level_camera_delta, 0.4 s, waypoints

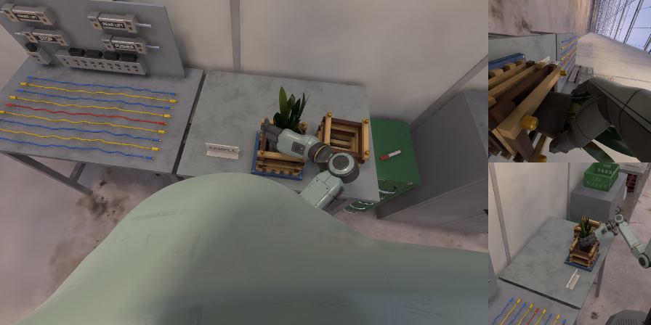R 154 680 452, 5 51 86, -99 -6 9, 109, tips 25 0 150, 30 121 149, 5 135 145, -17 135 140. Base. Camera 878, 0 90 44, 100 0 0

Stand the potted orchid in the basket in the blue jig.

R499535499500500500484t500520501i498480503m500500500r500500500 B500500500
